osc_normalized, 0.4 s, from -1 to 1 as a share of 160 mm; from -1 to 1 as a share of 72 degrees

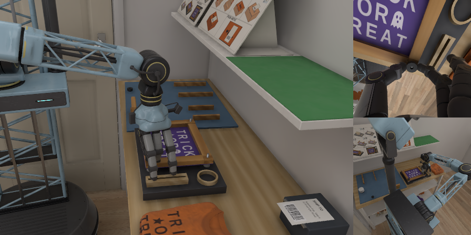R 554 446 88, 0 0 -100, 99 12 0, 24, tips 0 -26 175, 30 94 176, 0 21 178, -30 94 176. Base. Camera 1329 225 621, -83 32 -45, 34 94 4

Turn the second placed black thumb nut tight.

[0.003, -0.004, -0.001, 0.006, -0.004, -0.513, 0.88, 0.000, 0.000, 0.000, 0.000, 0.000, 0.000, 0.000, 0.010, 0.003, 0.000, 0.000, 0.000, 0.000, 0.000, 0.000]
